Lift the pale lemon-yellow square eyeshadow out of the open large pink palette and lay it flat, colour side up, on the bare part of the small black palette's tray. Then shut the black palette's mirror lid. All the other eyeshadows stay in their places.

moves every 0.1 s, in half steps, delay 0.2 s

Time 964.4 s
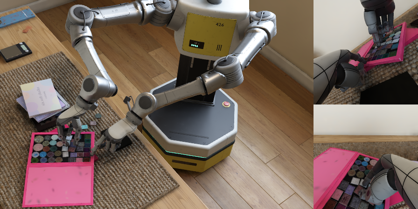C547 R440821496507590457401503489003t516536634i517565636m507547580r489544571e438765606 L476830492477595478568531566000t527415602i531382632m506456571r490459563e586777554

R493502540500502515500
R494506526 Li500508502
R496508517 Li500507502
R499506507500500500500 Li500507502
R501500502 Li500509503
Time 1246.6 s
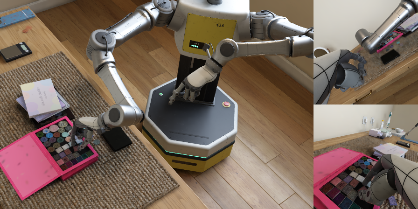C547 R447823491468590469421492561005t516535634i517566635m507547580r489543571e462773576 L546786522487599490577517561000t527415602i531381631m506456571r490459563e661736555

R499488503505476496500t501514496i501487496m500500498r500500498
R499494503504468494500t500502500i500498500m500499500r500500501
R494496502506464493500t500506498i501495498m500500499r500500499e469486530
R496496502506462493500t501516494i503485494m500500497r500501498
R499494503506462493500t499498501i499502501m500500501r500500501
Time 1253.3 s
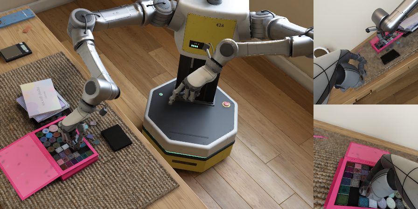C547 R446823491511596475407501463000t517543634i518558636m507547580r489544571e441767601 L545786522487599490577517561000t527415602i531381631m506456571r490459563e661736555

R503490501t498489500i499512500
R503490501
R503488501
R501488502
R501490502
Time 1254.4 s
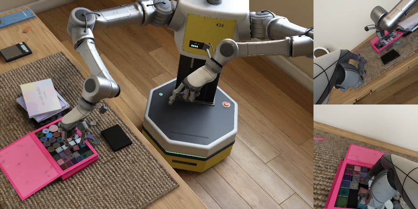C547 R446820491511596475407501463016t515528634i516574635m507547580r489544572e441766601 L546786522487599490577517561000t527415602i531381631m506456571r490459563e661736555

R502502504500498500500t501506500i500494500
R500502504i501491500
R500502504t501504500i500496500
R502502504502498499500t500503500i500496500
R501504502t501503500i500497500
R501502502t500504499i500495499r500500499
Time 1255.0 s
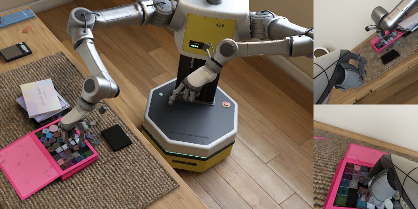C547 R446822492512596475407502462006t516535634i517567635m507547580r489544572e440767601 L545786522487599490577517561000t527415602i531381631m506456571r490459563e661736555

R502502504t502516495i503483494m500500497r500500497
Rt500501500i500500501m500500501r500499500
Rt500506498i501495498m500500499r500500499
Rt499494502i499507502m500500502r500500502
hold
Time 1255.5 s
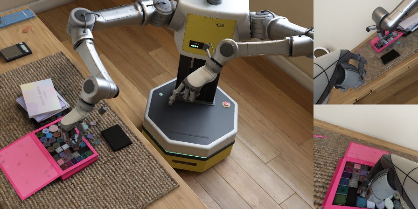C547 R445823492512596476408502462000t517542633i518559634m507547579r489543570e440767602 L545786522487599490577517561000t527415602i531381631m506456571r490459563e661736555

Rt499495502r500500501
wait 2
R503500501
hold
R501500502
hold
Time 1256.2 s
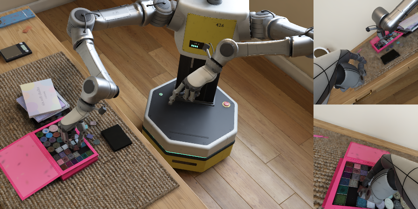C547 R445823492512596476408502462002t516537634i517563635m507547580r489543571e440767601 L546786522487599490577517561000t527415602i531381631m506456571r490459563e661736555

R501498502
R503498501
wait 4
R503498501
hold
R501500502
Re503496497
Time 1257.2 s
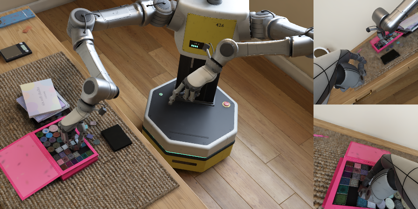C547 R446824492512596476408502462002t516537634i517563635m507547580r489543571e440768601 L546786522487599490577517561000t527415602i531381631m506456571r490459563e661736555

hold
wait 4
R503498501
hold
hold
hold
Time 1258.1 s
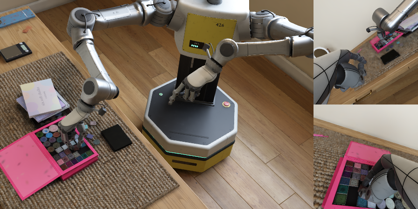C547 R445824492512596476408502462002t516538634i517563635m507547580r489543571e440767601 L545786522487599490577517561000t527415602i531381631m506456571r490459563e661736555

Rt501504500i500498500
Rt501506500i500496500
hold
Rt501505500i500496500
Rt500501500i500499500
Rt500502499i500498499m500500499r500500499
Rm500500498r500500498
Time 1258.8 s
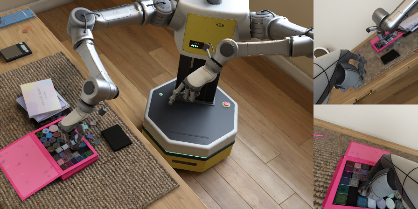C547 R445824492512596476408502462000t517542635i517560636m507547580r489543571e440767601 L546786522487599490577517561000t527415602i531381631m506456571r490459563e661736555

Rm500500497
Rr500500498
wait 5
R503496501
R503494501500498500500
R501494502500494500500
R502494504498490501500
R503496503498484501500
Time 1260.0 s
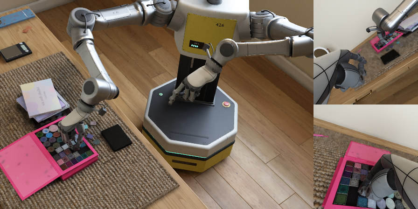C547 R445824492512596476408502461000t517542634i517560635m507547577r489543568e440767602 L545786522487599490577517561000t527415602i531381631m506456571r490459563e661736555

R503496501500480500500t500499501i500502501m500500503r500500503
R503496501500486500500t500502501i500499501
Rt500503500i500497500
Ri501494500
Rt501504499i501497499m500500499r500500499
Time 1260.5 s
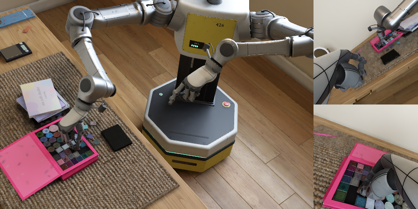C547 R446823492515596477414502450000t517544635i517560636m507547580r489543571e439767604 L545786522487599490577517561000t527415602i531381631m506456571r490459563e661736555

Rt500501499i500500499
R501494502t499494500i499507500m500499500r500500499
R503492501t498486500i499512500m500500501r500500501
R503490501t498486500i499512500
R503490501500504500500
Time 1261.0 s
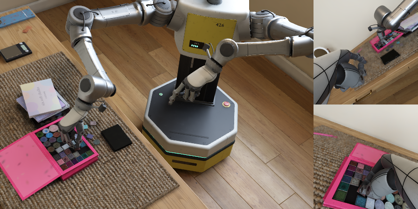C547 R446823492515596477414502450000t517542635i517562636m507547580r489543570e439767604 L545786522487599490577517561000t527415602i531381631m506456571r490459563e661736555

R505492502500510500500
R507496501498512501500
R504498500498514501500t500499500
R501498502500510500500
hold
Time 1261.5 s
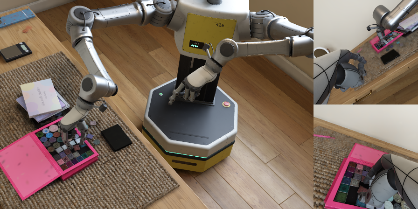C547 R446822492513596476410501456013t515530634i517572635m507547581r489543572e439767603 L546786522487599490577517561000t527415602i531381631m506456571r490459563e661736555

hold
R503498501t500501500i499500500
R503500501t501505500i500496500
R503502501t501506500i500495500
Rt501505500i501495500
R503500501t501504500i501495500
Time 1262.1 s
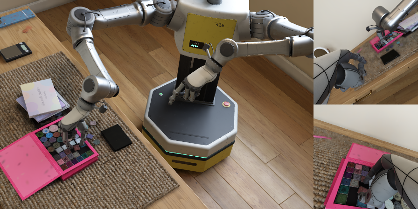C547 R446822492513596475409502459010t516532634i516570636m507547580r489543572e440767602 L546786522487599490577517561000t527415602i531381631m506456571r490459563e661736555

Rt501510497i501490497m500500499r500500499
Rt500501500i500499500m499500500r500500499
Rt500504499i500496499
Rt501511496i502489496m500500497r500500498
Rt500499500i500501500m500499500r500500501
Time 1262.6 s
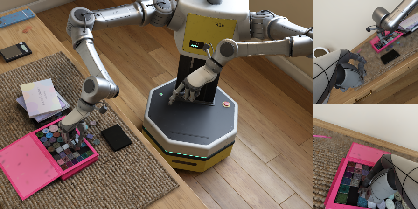C547 R446823492513596476409502459000t517540633i517562635m507547580r489543571e440767602 L546786522487599490577517561000t527415602i531381631m506456571r490459563e661736555

Rt499495502i499506502m500500501
Rt499494502i499506502
Rt499494501i499505501
Rt499493500i499507500
R501494502t498490500i499510500
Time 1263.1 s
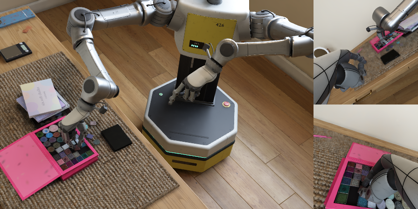C547 R446823492513596475409502459001t517538634i517563635m506547581r489543572e440767602 L546786522487599490577517561000t527415602i531381631m506456571r490459563e661736555

Rt498491500i499509500
hold
hold
hold
Ri500501500
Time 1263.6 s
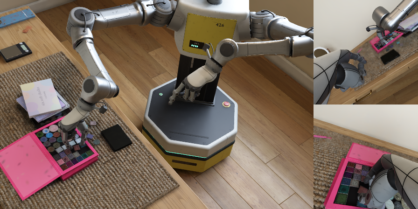C547 R446822492513596475409502459018t515527634i516574635m506548581r489543572e440767602 L546786522487599490577517561000t527415602i531381631m506456571r490459563e661736555

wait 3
Rt501504500i500497500
R505496502t501508500i500494500
Rt501510500i500491500
Rt501504500i500496500
Rt501504500i500495500
Rt500503499i500496499m500500499
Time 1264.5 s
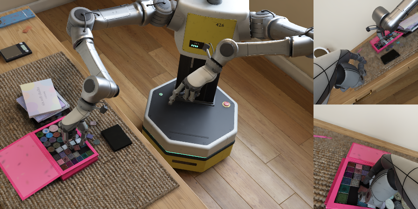C547 R447822492513596475409502459007t516535634i517567635m506547581r489543572e440767602 L546786522487599490577517561000t527415602i531381631m506456571r490459563e661736555

Rt501516495i502484495m500500497r500500497
Rt500501500i500499500m500499500r500500499
Rt500507498i501494498m500500499r500500499
Rt499494502i499506502m500500501r500500502
R501498502t499500500i500500501r500500501
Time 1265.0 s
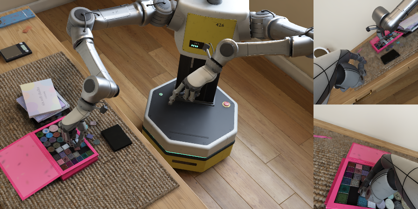C547 R447822492513596475409502459000t517542633i518559634m507547579r489543570e440767602 L545786522487599490577517561000t527415602i531381631m506456571r490459563e661736555

Rt500509497i501492497m500500498r500500498
R501500502t499497501i499503501m500500501r500500501
R503500501r500500501
R503500501i499506502
hold
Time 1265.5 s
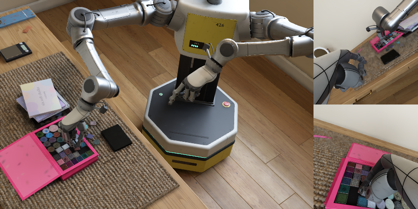C547 R446823492513596476409502459000t517542633i518559634m507547579r489543571e440767602 L546786522487599490577517561000t527415602i531381631m506456571r490459563e661736555

hold
R503498501
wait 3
R501498502
R499498503
R499498503
hold
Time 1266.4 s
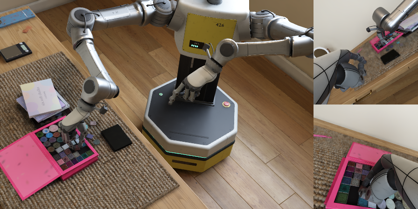C547 R446823492513596476409502459001t516538634i517563635m507547581r489543571e440767602 L546786522487599490577517561000t527415602i531381631m506456571r490459563e661736555

hold
R501498502
hold
hold
hold
R503498501
hold
hold
hold
R503498503
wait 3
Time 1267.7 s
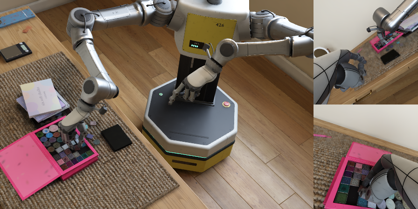C547 R446824492513596475409502459001t517538634i517563636m507547581r489543571e440767602 L545786522487599490577517561000t527415602i531381631m506456571r490459563e661736555

hold
R501498502
hold
R501496502
R503494501
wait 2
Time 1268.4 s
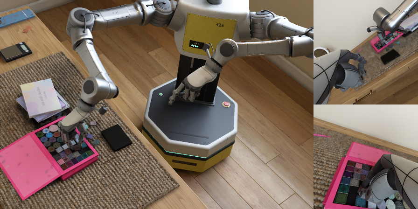C547 R446824492513596475409502459001t516538634i517563635m507547581r489543571e440767602 L545786522487599490577517561000t527415602i531381631m506456571r490459563e661736555

R501496502
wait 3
R503496501500500504500
R504494500497500508500
R506494500495500509500
R504496500497500508500
R506498498499500507500
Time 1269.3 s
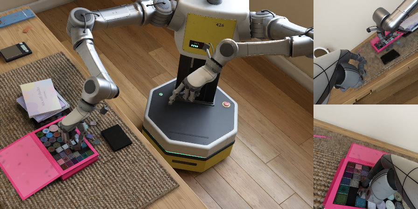C547 R446823491509596474409498459001t516538634i517563636m507547581r489543571e440768602 L546786522487599490577517561000t527415602i531381631m506456571r490459563e661736555

R506498498496500506500
hold
hold
hold
hold
